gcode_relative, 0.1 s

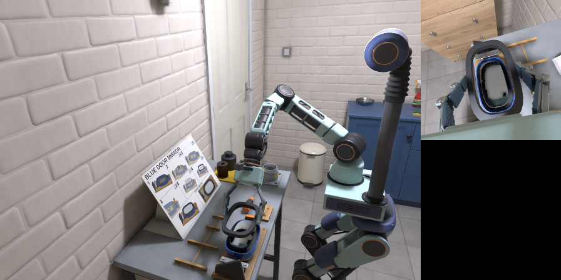R 346 471 942, -2 63 -77, 100 4 1, 111. Base. Camera 52 1240 1601, 42 -82 -40, -90 -43 -6

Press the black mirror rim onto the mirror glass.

G91 G1 X-0.3 Y-0.4 Z-8.0 A0.0 B0.0 C0.0 S95.3
